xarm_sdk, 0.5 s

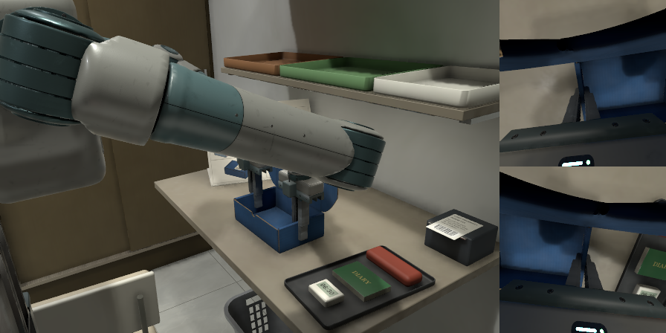R 582 10 34, 0 0 -100, 5 -100 0, 9. L 575 235 37, 2 0 -100, 5 -100 0, 10. Base. Camera 41 -753 581, 43 83 -35, 88 -48 -5
right.set_servo_cartesian([582.3, 10.4, 33.7, 179.8, -0.1, 2.9])
right.set_gripper_position(58)
left.set_servo_cartesian([575.0, 235.2, 37.1, -179.8, -1.3, 2.9])
left.set_gripper_position(64)
base.move(0.0, 0.0, 0.0)

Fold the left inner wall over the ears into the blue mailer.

right.set_servo_cartesian([583.6, 10.2, 34.1, 179.7, 0.1, 2.9])
right.set_gripper_position(2)
left.set_servo_cartesian([575.3, 236.7, 29.4, -180.1, -0.7, 3.1])
left.set_gripper_position(0)
base.move(0.1, -0.1, 0.0)
